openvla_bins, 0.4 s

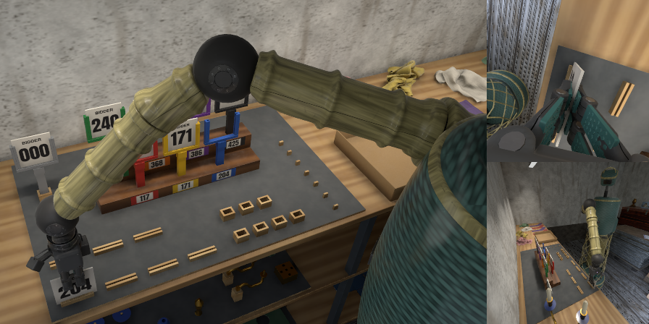R -403 281 1202, -8 74 67, -45 -63 64, 2. Base. Camera 1121, 8 -75 -66

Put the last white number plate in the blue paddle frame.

150 73 114 128 128 128 0 128 128 128
